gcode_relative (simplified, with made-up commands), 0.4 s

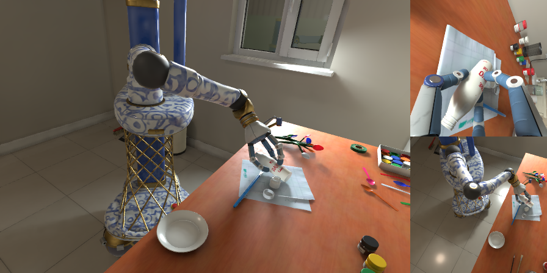R 463 408 792, 69 36 -63, 68 -61 40, 38, tips 0 -30 146, 17 10 146, -27 16 146. Camera 1014 41 1193, -86 21 -46, 20 98 7

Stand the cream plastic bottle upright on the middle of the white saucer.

G91 G1 X0.3 Y0.4 Z45.3 A0.0 B0.0 C0.0 S23.2
